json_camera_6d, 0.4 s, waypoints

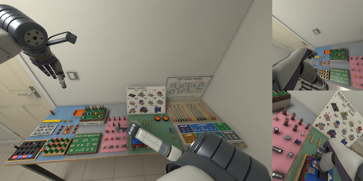R -25 332 740, 1 82 57, 5 -57 82, 10, tips 15 29 124, 16 63 126, 6 44 69, -10 40 61, -21 40 55. L -335 -47 413, 0 82 57, 61 46 -65, 96, tips 15 12 123, 21 -106 124, 4 -106 125, -13 -107 122, -28 -104 102. Base. Camera 788, 0 -82 -57
{"right": {"position": [-0.025, 0.332, 0.740], "rotation": [-0.999, -0.020, 0.043, 0.047, -0.574, 0.818], "gripper": 0.010, "thumb": [0.015, 0.029, 0.124], "index": [0.016, 0.063, 0.126], "middle": [0.006, 0.044, 0.069], "ring": [-0.010, 0.040, 0.061], "little": [-0.021, 0.040, 0.055]}, "left": {"position": [-0.335, -0.047, 0.413], "rotation": [0.796, -0.348, 0.496, 0.606, 0.456, -0.652], "gripper": 0.096, "thumb": [0.015, 0.012, 0.123], "index": [0.021, -0.106, 0.124], "middle": [0.004, -0.106, 0.125], "ring": [-0.013, -0.107, 0.122], "little": [-0.028, -0.104, 0.102]}, "base": [0.000, 0.000, 0.000]}

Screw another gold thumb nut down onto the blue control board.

{"right": {"position": [-0.028, 0.332, 0.740], "rotation": [-0.645, 0.437, -0.627, -0.764, -0.367, 0.530], "gripper": 0.001, "thumb": [0.015, 0.034, 0.124], "index": [0.016, 0.057, 0.125], "middle": [0.006, 0.043, 0.074], "ring": [-0.010, 0.040, 0.066], "little": [-0.021, 0.039, 0.060]}, "left": {"position": [-0.337, -0.046, 0.414], "rotation": [0.795, -0.349, 0.496, 0.606, 0.454, -0.653], "gripper": 0.096, "thumb": [0.015, 0.012, 0.123], "index": [0.021, -0.106, 0.124], "middle": [0.004, -0.106, 0.125], "ring": [-0.013, -0.107, 0.122], "little": [-0.028, -0.104, 0.102]}, "base": [0.000, 0.001, 0.000]}
